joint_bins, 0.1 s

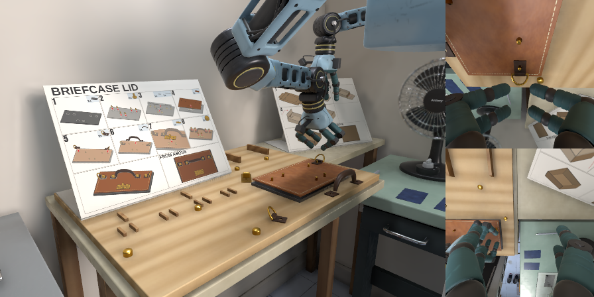R joints 98 66 -110 123 -94 77 -33, 393 -241 218, 0 1 -100, 1 -100 -1, 112, tips 19 -66 131, 19 66 131, -19 66 131, -19 -66 131. L joints 53 6 -93 90 -125 61 86, 328 -150 79, -1 -39 -92, 100 -1 -1, 24, tips 19 20 109, 19 -20 109, -19 -20 109, -19 20 109. Torso joints 830. Base. Camera -135 660 314, 72 -64 -26, -67 -75 -1

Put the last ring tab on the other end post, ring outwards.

128 128 128 128 128 128 128 255 128 128 128 128 128 128 128 128 128 128 128 128 129 128 128 129 129 129 127 55 128 128 128 128 128 128 128 128 128 128 128 128 128 128 128 128
